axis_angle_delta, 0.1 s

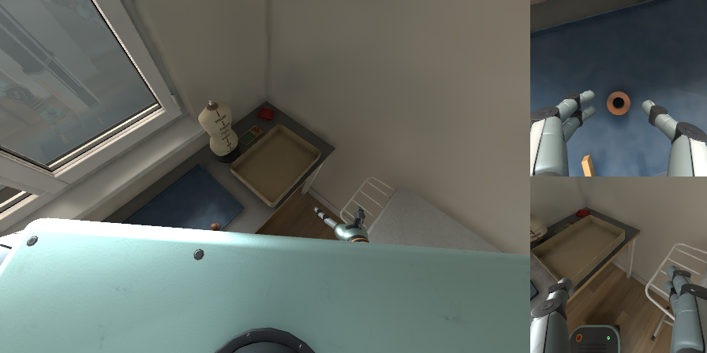R 301 -240 273, 77 3 -63, 3 -100 -1, 126, tips 0 -75 146, 12 74 147, -12 74 147. L 181 490 90, 35 20 -91, 50 -86 0, 66, tips 0 42 146, 12 -41 146, -12 -40 147. Base. Head 4 64. Camera 111 6 897, 44 3 -90, 7 -100 0

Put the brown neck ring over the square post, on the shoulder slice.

right rotation: 0.67 0.75 0.02 0.1; thumb: 0.0 0.0 0.0; index: 0.0 0.0 0.0; middle: 0.0 0.0 0.0
left position: 0.0 0.0 -0.2; thumb: 0.0 0.1 0.0; index: 0.0 -0.1 0.0; middle: 0.0 0.0 0.0
base: 0.0 0.0 0.0
